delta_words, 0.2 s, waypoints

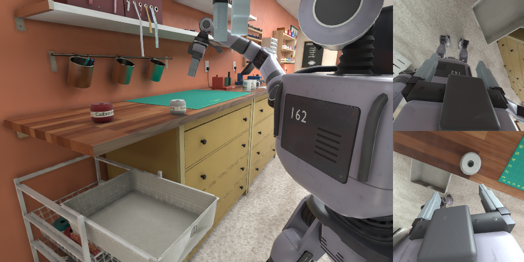R -21 34 1056, -31 95 -3, 5 4 100, 94. L 64 -63 482, 0 100 0, -22 0 98, 94. Camera 1225, 0 28 96, 100 1 0

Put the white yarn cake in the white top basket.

R left 17 down 44 away 37 tipaway 1 cw 1 tipleft 2 L right 0
